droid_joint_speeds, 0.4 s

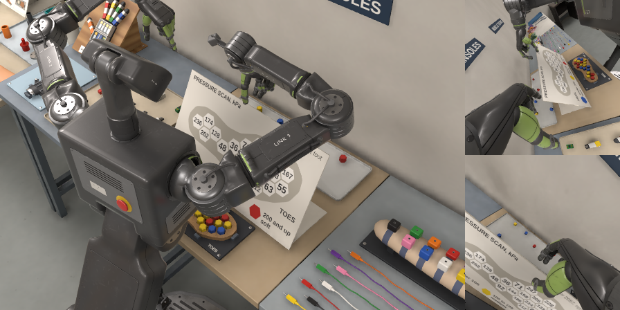R joints 110 31 -87 113 -95 92 -94, 430 -60 331, -17 6 -98, 98 -7 -17, 38, tips 15 20 124, 23 73 125, 6 73 125, -10 40 66, -21 39 60. L joints 106 61 -84 83 128 -92 -57, 454 291 366, -1 0 -100, -4 100 0, 62, tips 15 6 124, 15 -99 126, 6 -44 74, -10 -40 66, -22 -39 60. Torso joints 468. Base. Camera -588 -783 1373, 55 43 -71, 59 -81 -4

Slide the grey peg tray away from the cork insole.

[0.09, -0.01, 0.09, -0.03, 0.13, 0.09, -0.01, 0.60, 0.000, 0.000, 0.000, 0.000, 0.000, 0.000, 0.000, 0.000, 0.000, 0.000, 0.000, 0.000, 0.000, 0.000, 0.000, 0.00, 0.00, 0.00, 0.00, 0.00, 0.00, 0.00, 0.35, 0.000, 0.000, 0.000, 0.000, 0.000, 0.000, 0.000, 0.000, 0.000, 0.000, 0.000, 0.000, 0.000, 0.000, 0.000, 0.000, 0.000, 0.000, 0.000]
